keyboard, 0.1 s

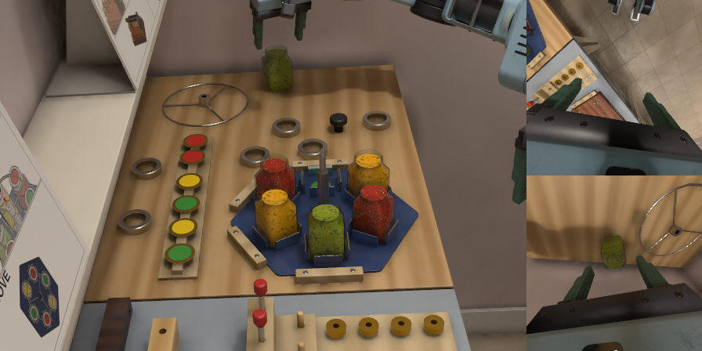R -13 680 1466, -9 96 26, -94 0 -34, 76. L 303 553 695, 0 100 0, 67 0 -74, 110. Base. Camera 805, -4 57 82, 100 6 0

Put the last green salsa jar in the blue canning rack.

R> f2 w3 e1
